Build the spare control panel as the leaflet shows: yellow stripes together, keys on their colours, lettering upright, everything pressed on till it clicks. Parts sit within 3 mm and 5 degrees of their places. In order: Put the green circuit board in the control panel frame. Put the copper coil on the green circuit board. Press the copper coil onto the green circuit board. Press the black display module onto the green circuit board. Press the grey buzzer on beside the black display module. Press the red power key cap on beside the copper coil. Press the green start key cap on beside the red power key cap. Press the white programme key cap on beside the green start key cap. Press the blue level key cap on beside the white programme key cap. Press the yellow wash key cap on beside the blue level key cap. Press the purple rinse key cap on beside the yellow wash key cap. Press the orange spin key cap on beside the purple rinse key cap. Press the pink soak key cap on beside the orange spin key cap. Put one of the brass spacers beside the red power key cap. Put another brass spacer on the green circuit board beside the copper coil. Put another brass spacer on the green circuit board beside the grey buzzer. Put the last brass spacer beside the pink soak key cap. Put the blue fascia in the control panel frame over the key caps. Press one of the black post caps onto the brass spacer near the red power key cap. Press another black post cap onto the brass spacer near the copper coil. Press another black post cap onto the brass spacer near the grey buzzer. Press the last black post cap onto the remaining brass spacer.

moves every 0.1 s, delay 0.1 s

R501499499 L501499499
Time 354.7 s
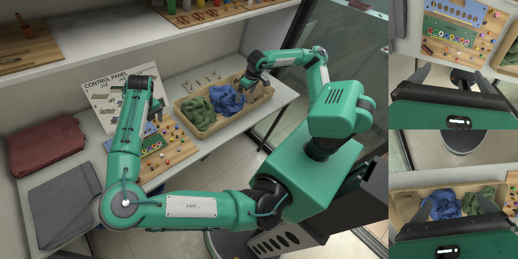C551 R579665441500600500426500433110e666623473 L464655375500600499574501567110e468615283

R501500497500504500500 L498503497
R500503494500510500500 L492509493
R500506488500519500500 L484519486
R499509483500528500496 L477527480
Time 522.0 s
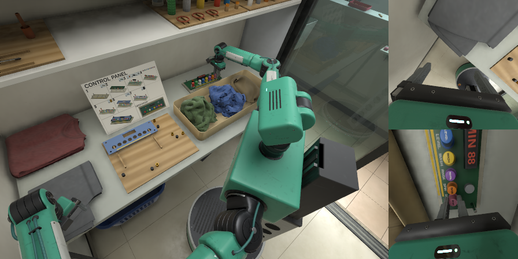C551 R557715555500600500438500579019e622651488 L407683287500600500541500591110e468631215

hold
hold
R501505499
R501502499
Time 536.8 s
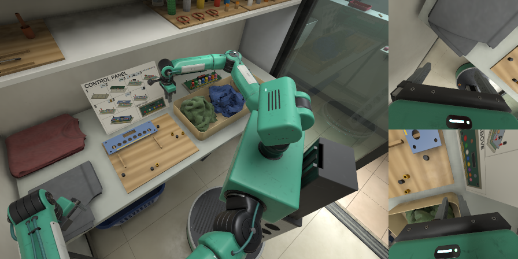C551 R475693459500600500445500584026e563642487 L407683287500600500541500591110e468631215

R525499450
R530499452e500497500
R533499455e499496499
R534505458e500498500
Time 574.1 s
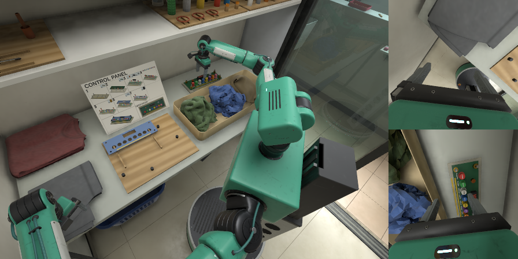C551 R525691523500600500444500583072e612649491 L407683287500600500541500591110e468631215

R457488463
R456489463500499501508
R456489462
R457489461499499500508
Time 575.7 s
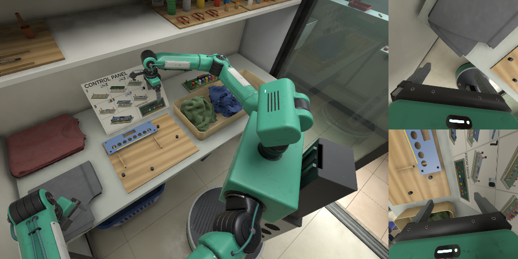C551 R454681453500600500443500582103e544643479 L407683287500600500541500591110e468631215

R469499452e460496471
R470499451500499501500e461495469
R471499451e463496467
R471500451
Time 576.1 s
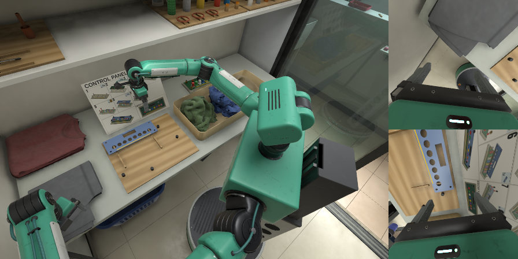C551 R440681432501600500442500581103e528641467 L407684286500600500541500591110e468630215

R471503451
R474511454
R481528465
R488544478500499501500
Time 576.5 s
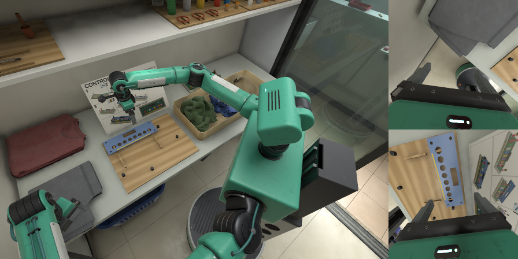C551 R428684412500600500442500581103e514642452 L407684286500600500541500591110e468631215

R494554489
R497552494
R499541497
R501529498
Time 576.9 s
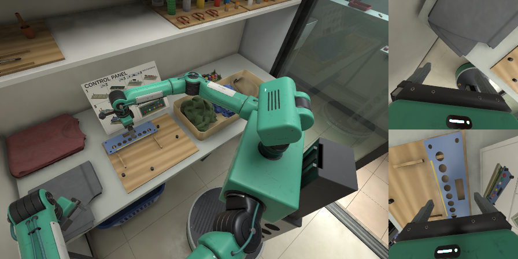C551 R426703407500600500441500581103e510652447 L407683287500600500541500591110e468630215

R502515500
hold
hold
hold
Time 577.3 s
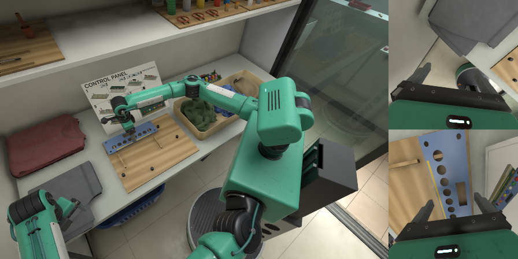C551 R425711407500600500441500581103e510656447 L407684286500600500541500591110e468631215

hold
hold
R502499501
R503499502
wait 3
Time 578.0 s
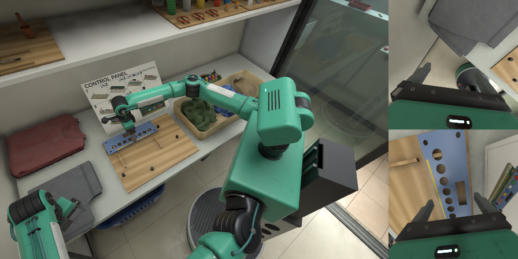C551 R426711407500600500441500581103e511656447 L407684286500600500541500591110e468631215

R502507500
R502515501
R502518501
R501515501
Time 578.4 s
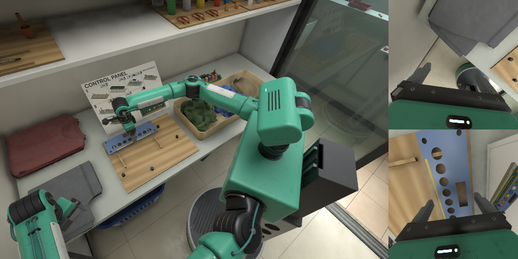C551 R426715407500600500441500581103e511657447 L407684286500600500541500591110e468631215

R502510500
R502505500
hold
R501500501
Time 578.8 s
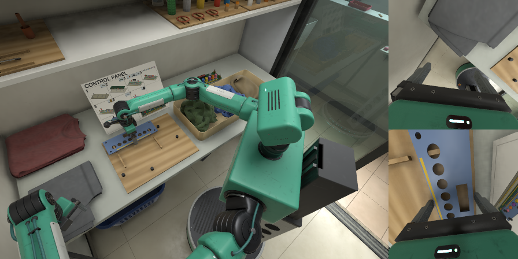C551 R426720407500600500441500581103e511660447 L407684286500600500541500591110e468631215

R501499501500499500460
R501499500500500500460
R501499500500500500460
R502499500500500500490
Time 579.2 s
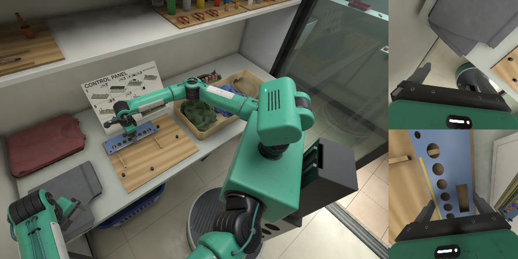C551 R426720407500600500441500581094e511660447 L407684286500600500541500591110e468631215

R502499501500500500490
R501499501500500500490
hold
hold
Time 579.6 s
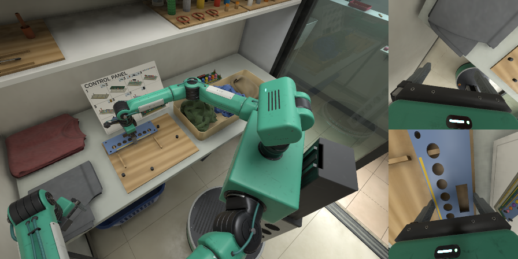C551 R426720408500600500441500581093e511660447 L407684286500600500541500591110e468631215

R502499500
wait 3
R501486500
R501472501
R502456501
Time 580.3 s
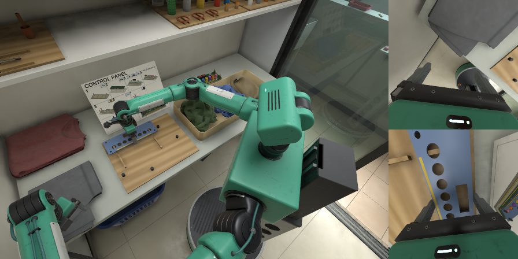C551 R426720407500600500441500581093e511659447 L407684286500600500541500591110e468631215

R504448503
R506443506
R509444511500501500500
R515448519
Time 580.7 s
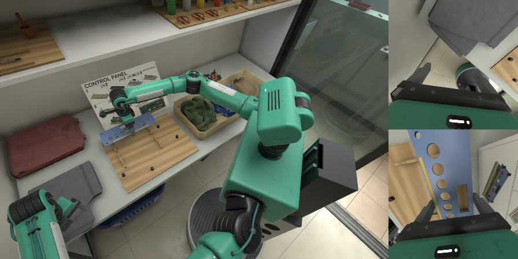C551 R427698409500600500441499581093e512649449 L407684286500600500541500591110e468631215

R522455527
R530471536
R534485542
R536495546499501499500
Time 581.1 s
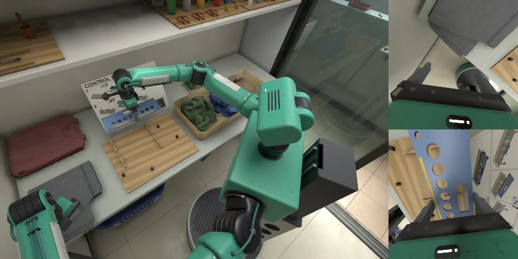C551 R435681419499600501441499581093e519641458 L407684286500600500541500591110e468630215

R537498546
R538500546
R537499546
R537499546
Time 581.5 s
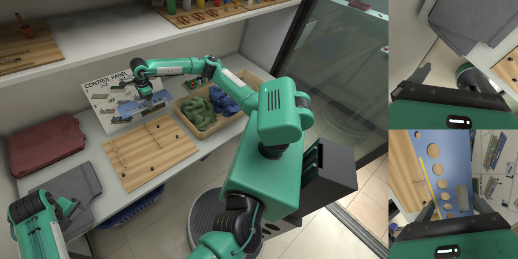C551 R449680438500600500442500581093e535642472 L407684287500600500541500591110e468631215

R537499546500501500500
R537499546
R537499546
R537499545
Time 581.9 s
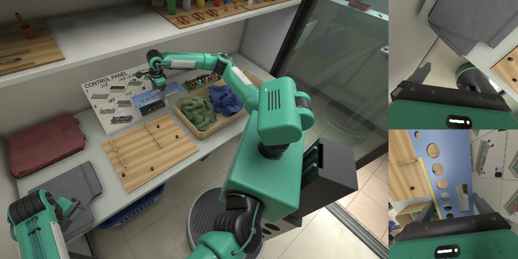C551 R464680457500600500443500582093e553644483 L407683287500600500541500591110e468631215

R537499546e539500513
R536499546
R536498546500501500500
R536498546
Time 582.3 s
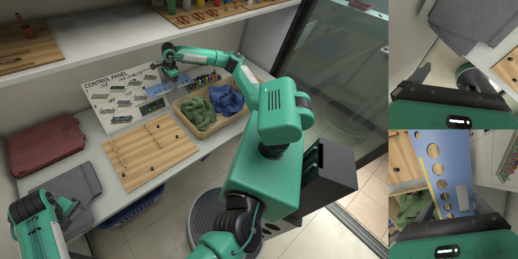C551 R479680477500600500443500582093e570644489 L407683287500600500541500591110e468631215

R535499546
R535499546
R534499547501501499500
R534499547
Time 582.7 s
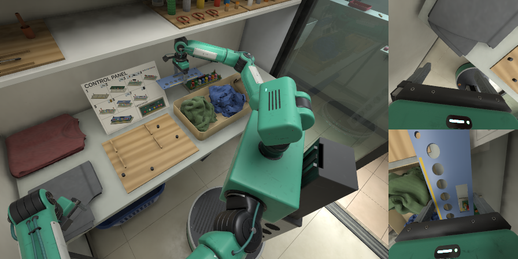C551 R493680496500600499443500582093e585646492 L407683287500600500541500591110e468631215

R533499547
R531500548e517499500
R529503549500501500500e514498499
R525510549
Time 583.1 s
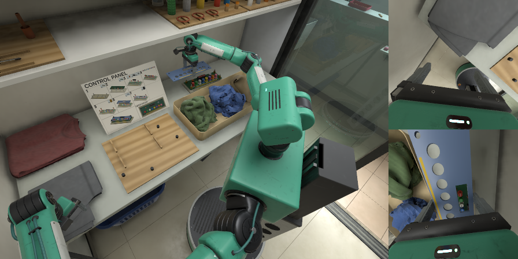C551 R506680516500600500444500583093e594646492 L407683287500600500541500591110e468631215

R521518549
R512528545
R505537540
R498542534
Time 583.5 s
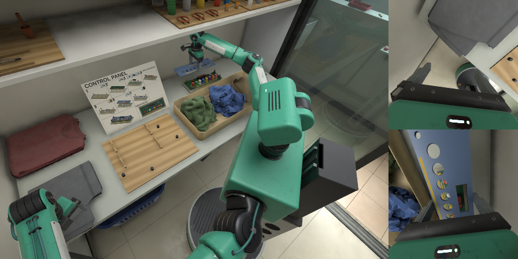C551 R515688537500600499445501583093e595647492 L407683287500600500541500591110e468631215

R496542529501501500500
R496534520
R497524512
R498512505
